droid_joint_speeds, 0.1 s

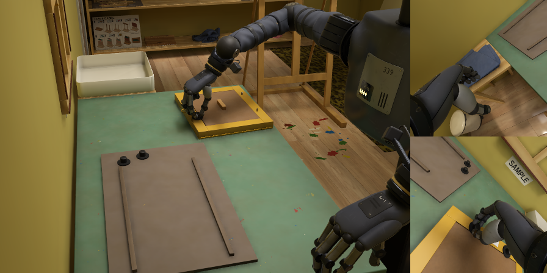R joints 112 101 -124 124 61 -50 33, 421 -426 49, 0 0 -100, 100 0 0, 9, tips 15 35 124, 24 58 125, 6 59 125, -10 43 56, -22 42 51. L joints 68 90 -57 118 82 -64 21, 471 390 173, 1 0 -100, -98 17 -1, 72, tips 15 -3 125, 21 -90 125, 4 -91 125, -12 -91 122, -28 -93 108. Torso joints 574. Camera 865 808 688, -31 -82 -48, -93 35 0

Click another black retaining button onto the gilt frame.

[-0.04, -0.02, -0.05, -0.02, -0.06, 0.07, 0.05, 1.00, 0.000, 0.000, 0.000, 0.000, 0.000, 0.000, 0.000, 0.000, 0.000, 0.000, 0.000, 0.000, 0.000, 0.000, 0.000, 0.00, 0.00, 0.00, 0.00, 0.00, 0.00, 0.00, 0.25, 0.000, 0.000, 0.000, 0.000, 0.000, 0.000, 0.000, 0.000, 0.000, 0.000, 0.000, 0.000, 0.000, 0.000, 0.000, 0.000]
